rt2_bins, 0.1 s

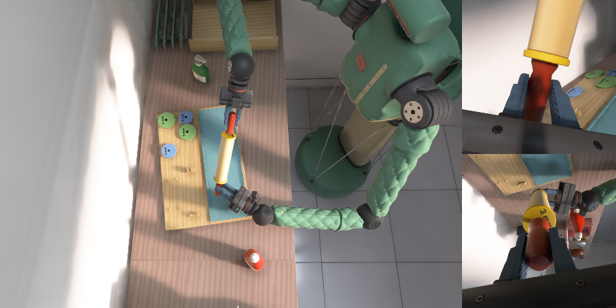R 734 24 435, 40 47 -79, -88 43 -20, 27. L 854 168 197, 57 -79 20, -56 -56 -61, 27. Base. Camera 875 544 1607, -8 -33 -94, -93 37 -5

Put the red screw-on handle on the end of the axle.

0 127 127 129 128 128 128 255 128 128 128 128 128 128 255 128 128 128
